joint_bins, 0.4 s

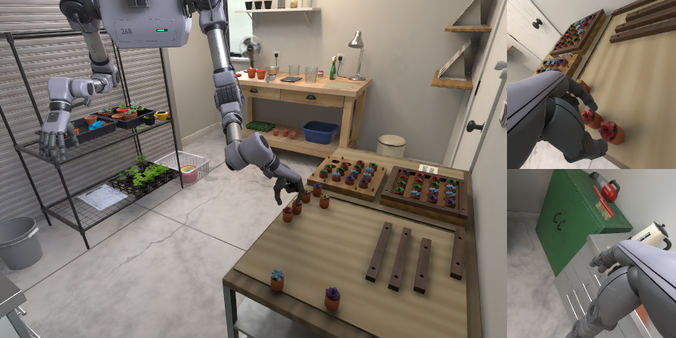R joints -41 8 139 2 -61 7, 259 -290 214, 0 -1 -100, 100 0 0, 96, tips 15 -12 123, 26 105 124, 5 106 125, -16 106 122, -40 102 103. L joints 15 9 60 -28 -85 107, 441 462 87, 0 0 -100, 26 -97 0, 28, tips 15 -17 124, 23 -76 126, 5 -44 74, -11 -40 66, -27 -38 59. Torso joints 789. Base. Camera 1235 317 622, -88 4 -46, 5 100 -2

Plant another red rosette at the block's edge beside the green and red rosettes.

128 128 128 128 128 128 255 128 128 128 128 128 128 128 128 128 128 128 128 128 128 128 136 125 93 123 152 142 53 128 122 128 127 134 128 128 128 128 128 128 128 128 128 128 128 128 128 128
